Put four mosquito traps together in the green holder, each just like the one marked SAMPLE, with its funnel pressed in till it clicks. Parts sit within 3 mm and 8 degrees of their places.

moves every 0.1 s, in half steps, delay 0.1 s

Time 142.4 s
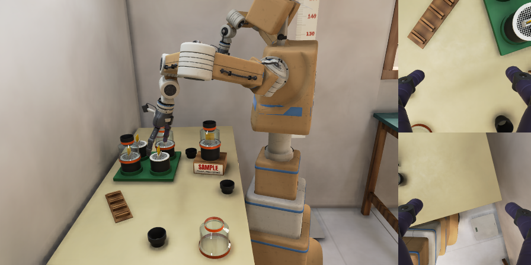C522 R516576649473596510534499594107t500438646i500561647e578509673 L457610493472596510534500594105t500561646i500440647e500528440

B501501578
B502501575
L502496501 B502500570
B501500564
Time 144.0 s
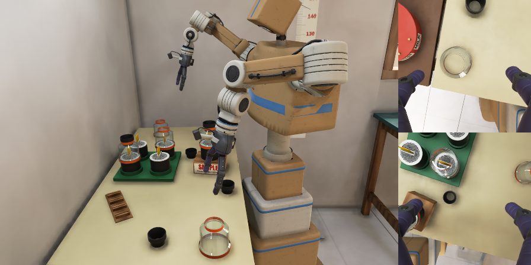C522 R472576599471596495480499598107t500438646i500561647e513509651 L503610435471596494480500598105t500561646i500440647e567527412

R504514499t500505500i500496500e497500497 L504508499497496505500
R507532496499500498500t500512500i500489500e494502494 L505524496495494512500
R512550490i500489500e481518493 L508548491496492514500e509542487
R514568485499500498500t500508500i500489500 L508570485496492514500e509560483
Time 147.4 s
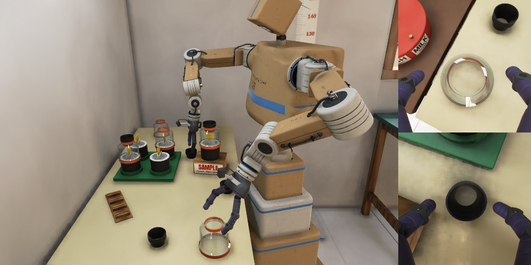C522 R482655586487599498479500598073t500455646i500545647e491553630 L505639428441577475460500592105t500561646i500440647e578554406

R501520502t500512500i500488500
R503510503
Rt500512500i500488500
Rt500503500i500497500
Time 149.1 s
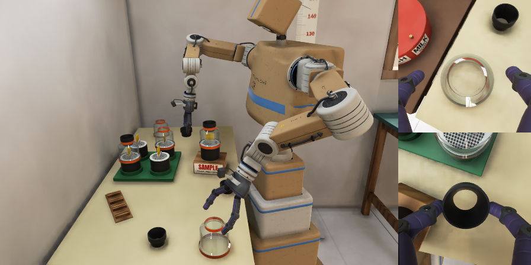C522 R477626584486599497479500598052t500467645i500535646e493532634 L505639428441577475460500592105t500561646i500440647e578554406

R437414484
R425436481
R416462479
R426496483
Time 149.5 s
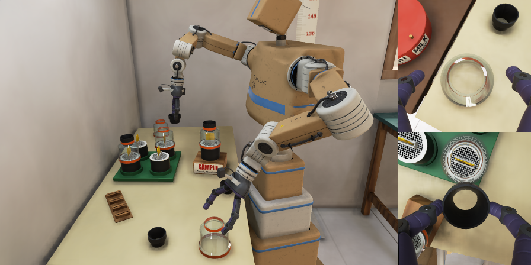C522 R461607580487599497479500598052t500467645i500535646e495523625 L505639428441577474460500592105t500561646i500440647e578554406

R448524489
R475534495
R492526502
R501514504
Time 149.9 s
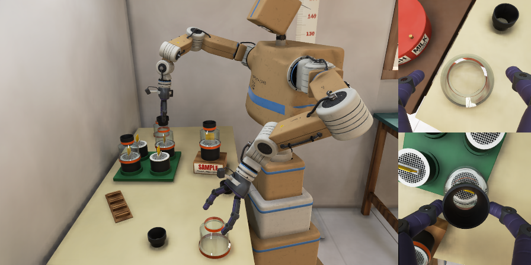C522 R451611577487599497479500598052t500467645i500535646e493526620 L505639428441577475460500592105t500561646i500440647e578554406

R503506503
hold
R502498501
hold
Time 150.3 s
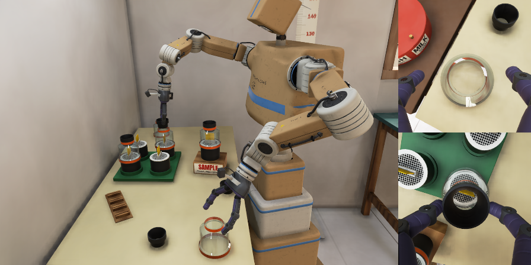C522 R451613577486599497479500598052t500467645i500535646e492527620 L505639427441577475460500592105t500561646i500440647e578554406

hold
hold
R503498503
hold
R503498503
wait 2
R503500503
R504504505
R504506505
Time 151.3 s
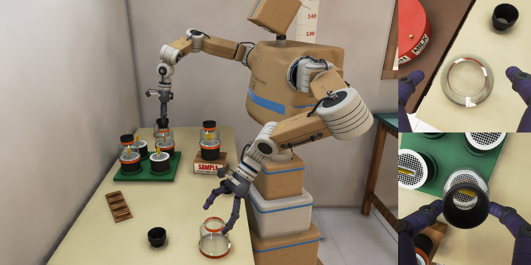C522 R451613577486599497479500598052t500467645i500535646e492528620 L505639428441577475460500592105t500561646i500440647e578554406

R503508503
R502510501
R502510501
R503510503
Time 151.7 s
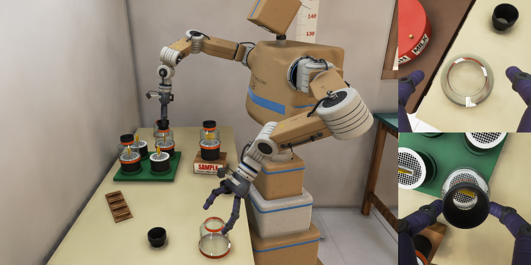C522 R451616577486599497479500598052t500467645i500535646e492529620 L505639428441577475460500592105t500561646i500440647e578554406

R503508503
R501508504
R501510502
R502510501
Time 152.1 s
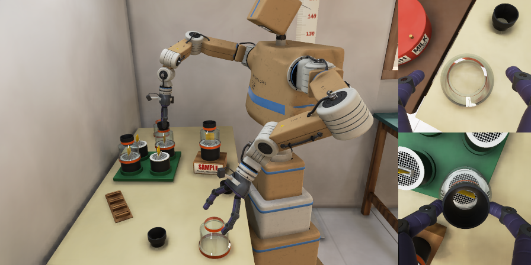C522 R451618577486599497479500598052t500467645i500535646e492531620 L505639428441577475460500592105t500561646i500440647e578554406

R503508503
R503508503
R503510503
R503512503
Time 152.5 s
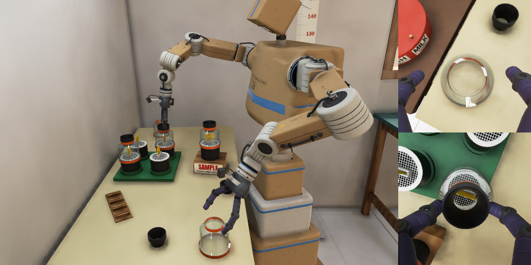C522 R451620577486599497479500598052t500467645i500535646e491532620 L505639428441577475460500592105t500561646i500440647e578554406

R501516504
R501520504
R501522504
hold
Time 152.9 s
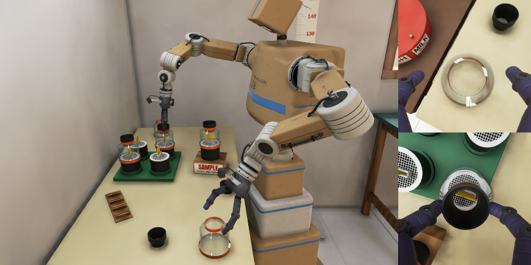C522 R451621577486599497479500598052t500467645i500535646e491532620 L505639427441577475460500592105t500561646i500440647e578554406

R503520503
hold
hold
R504512505t500526492i500460487 L499506502
R506506505t500519495i500471493 L497518503500498500500
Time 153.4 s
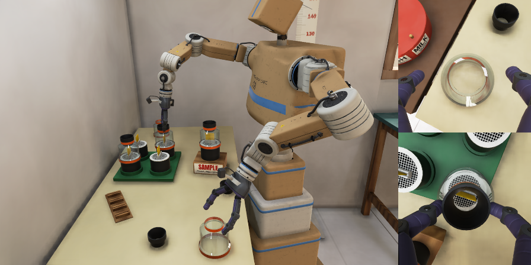C522 R451621577486599497479500598052t500467645i500536645e491532620 L505639428441577475460500592105t500561646i500440647e577554406

R504506505t500506499i500490499 L499530502
R503506503t500499500i500501500 L501538504
R505504503t500497500i500503500 L503542503
R505502503t500496500i500504500 L502538501t500491500i500506500
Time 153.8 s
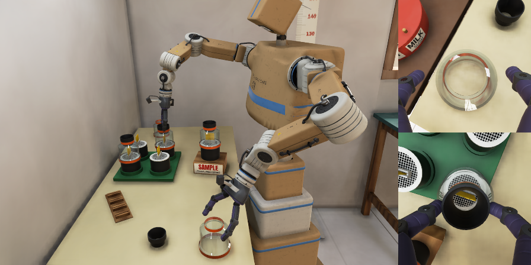C522 R451621577486599497479500598055t500465645i500537646e491532620 L505647428442577474459500591105t500561646i500440647e574558407

R503490503t500489500i500510500 L502524501t500485500i500512500
R503476503t500489501i500508501 L503506503t500487500i500512500
R502460512501502502500t500493501i500505501 Lt500498500i500512500
R499448525502506506500t500495501i500503501 Lt500504501i500505501
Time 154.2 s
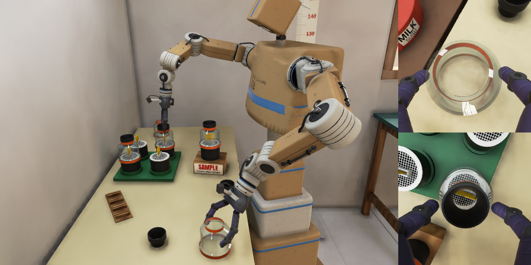C522 R451618578486599497479500598074t500455646i500545646e492530621 L505652428441577474459500591087t500551646i500447647e573560407

R492452557500510508500t500486500i500514500 L502494501t500497501i500514500
R488466590501512510500t500485500i500515500 L502492501t500486500i500521499
R485484607502512512500e523488575 L501486504498502501500t500482500i500522499
R484500612502514514500 L498478507t500478498i500526497
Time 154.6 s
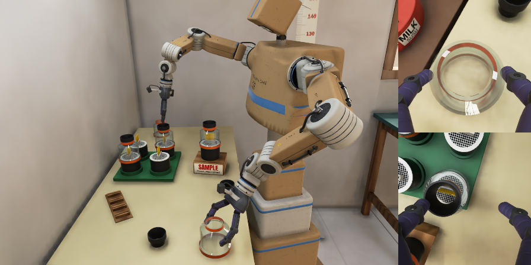C522 R449610592479598499487498599100t500441646i500558647e496525635 L505651428441577474460500591085t500553646i500452647e574560407

R485512609502514514500 L491466519500506500500
R483518610502514514500 L484456536500510500500t500480499i500527497
R483522610502514514500 L474448560500516500500t500482499
R486526607502514512500 L466446579500518500500e427474520
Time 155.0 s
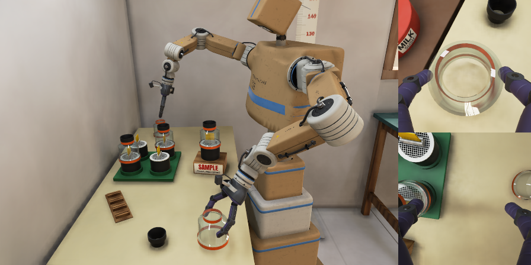C522 R444613615469595503498496600105t500439646i500561647e502529652 L502644434440576478465500594084t500551646i500451647e571557408

R486532605500514515500e531542562 L460448588500518500500
R483536603500512515500e532546557 L458454590499518498500
R485538603500512515500 L457458593499518498500
R487540600500514515500 L458458594500520500500
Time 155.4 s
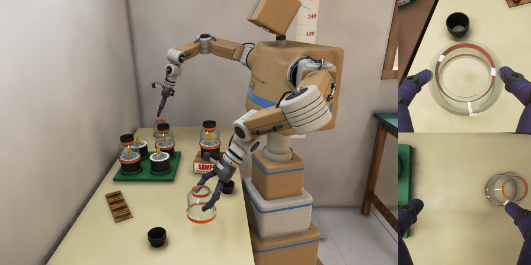C522 R440620638461592507508496600105t500439646i500561647e510538665 L493633453437577487479500598084t500551646i500451647e551550416

R487546594499512517500 L457460593500520500500
R489550587499512517500e526546532 L457462593500518500500
R491552574500510515500e517540520 L456462595500518500500
R495546552499508511500e510530512 L456464595500520500500
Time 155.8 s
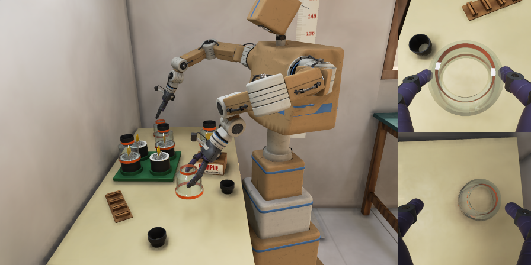C522 R436631659452587510518498598106t500439646i500561647e516546671 L483625474436576496493500600084t500551646i500451647e535545430

R497534526499506509500 L458468594500520500500
R500520508 L458468594500520500500
R502508499 L458468594500520500500
R503500497501500502500 L458470594500520500500
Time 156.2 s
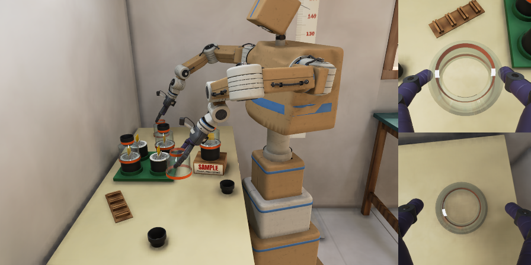C522 R435639665449585511521500598106t500439646i500561647e517550672 L472619495436577505508501600084t500551646i500451647e526541445

L458472594501520502500e474486566
L456474597502520501500e475490570
L456476595502518501500
L456480595501518502500
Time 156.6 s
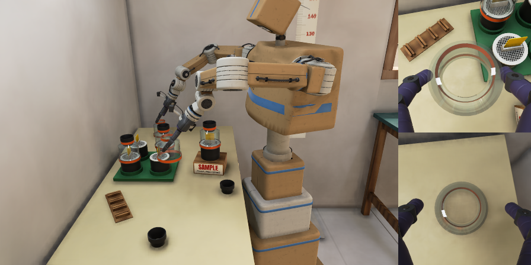C522 R435639665448585512521500598106t500439646i500561647e517550672 L462614517438577514523500597084t500551646i500451647e520539460

L456486595501520502500
L459494592502520501500
L466520573502516501500
L473548554501514502500
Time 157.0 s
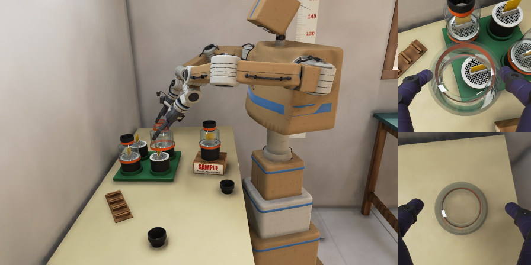C522 R435639665448585512521500598106t500439646i500561647e517550672 L452612538441577523536500593084t500551646i500451647e518542477

L487558527501508502500
L498558507
L503542495
L505520494
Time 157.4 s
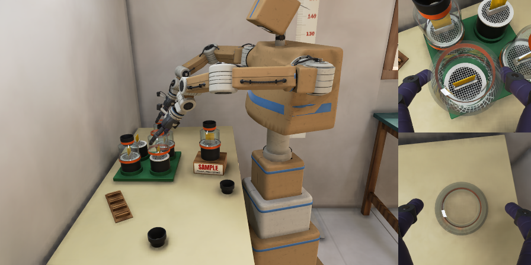C522 R435639664448585512521500598106t500439646i500561647e517550672 L449625544442577526541500591084t500551646i500451647e517550481

L505508496
hold
hold
hold
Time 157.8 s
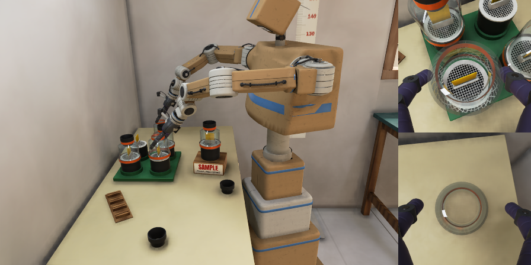C522 R435639664448585512521500598106t500439646i500561647e517550672 L449627543441577526541500591084t500551646i500451647e517551481

hold
L503496497
R503494495 L502496493
R502494493
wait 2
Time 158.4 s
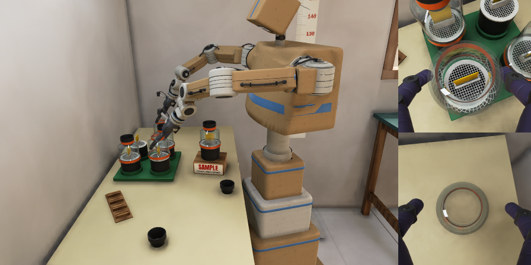C522 R435639664448585512521500598106t500439646i500561647e517550672 L449627543441577526541500591084t500551646i500451647e517551481

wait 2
L504498501
L505502503
L504506501
L503508497
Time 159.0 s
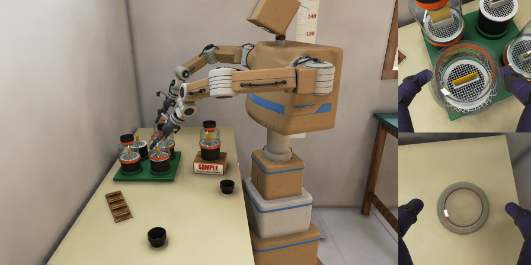C522 R435639664448585512521500598106t500439646i500561647e517550672 L449628543441577526541500591084t500551646i500451647e518552481

L503508497
L503508497
L504508499
L502506499
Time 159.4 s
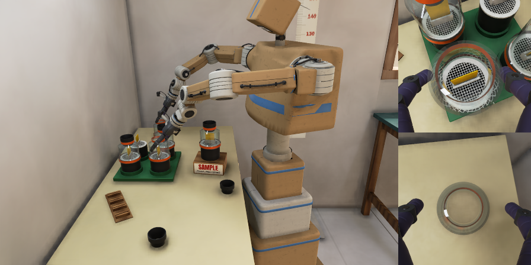C522 R435639664448585512521500598106t500439646i500561647e517550672 L449630543441577526541500591084t500551646i500451647e518553482

L501504498
L503502497
hold
hold
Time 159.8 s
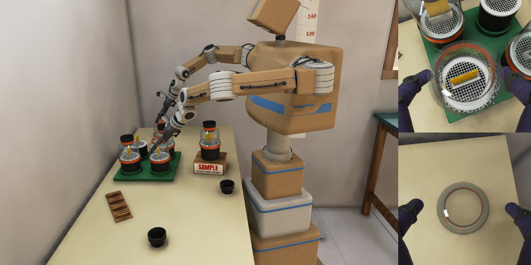C522 R435639664448585512521500598106t500439646i500561647e517550672 L449631543441577526541500591084t500551646i500451647e518554482

R502506499 Lt500487500i500520499
R502518499 L504498499t500496500i500506500
R502530499 Lt500501500i500499500
R502540499 L504494499t500503500i500497500
